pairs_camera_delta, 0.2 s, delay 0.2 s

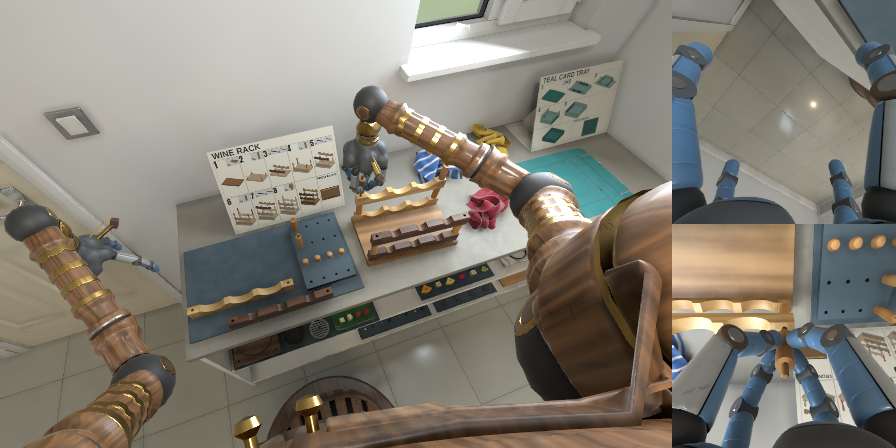R 82 -124 948, 0 55 83, -87 -42 27, 14, tips 0 -16 178, 18 0 177, 0 18 178, -17 0 177. L -640 156 877, 0 56 83, 95 -25 17, 195, tips 0 110 179, 110 0 179, 0 -110 179, -110 0 179. Base. Head -18 56. Camera 942, 0 -55 -83

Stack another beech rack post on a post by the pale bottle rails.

R: position x=+0 y=+6 z=+8 grip=-14 thumb thumb_x=+0 thumb_y=+16 thumb_z=-10 index index_x=-20 index_y=+0 index_z=-12 middle middle_x=+0 middle_y=-22 middle_z=-14 ring ring_x=+18 ring_y=+0 ring_z=-11 | L: position x=+0 y=+0 z=+0 | base forward=+0 left=+0 turn_left=+0.0
